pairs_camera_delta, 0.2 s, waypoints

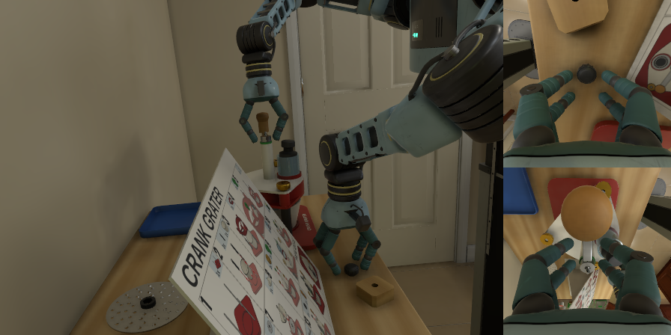R 31 -76 910, 10 98 15, 99 -10 -1, 36, tips 19 -26 131, 19 26 131, -19 26 131, -19 -26 131. L 184 181 751, 10 96 28, -98 14 -12, 39, tips 19 27 131, 19 -28 131, -19 -27 131, -19 26 131. Base. Camera 414, -10 -96 -27

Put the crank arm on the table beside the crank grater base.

R: grip=-3 thumb thumb_x=+0 thumb_y=+3 thumb_z=+0 index index_x=+0 index_y=-3 index_z=+0 middle middle_x=+0 middle_y=-2 middle_z=+0 ring ring_x=+0 ring_y=+2 ring_z=+0 | L: position x=+0 y=+0 z=+0 grip=-1 thumb thumb_x=+0 thumb_y=+0 thumb_z=+0 index index_x=+0 index_y=+0 index_z=+0 middle middle_x=+0 middle_y=+0 middle_z=+0 ring ring_x=+0 ring_y=+0 ring_z=+0 | base forward=+0 left=+0 turn_left=+0.0
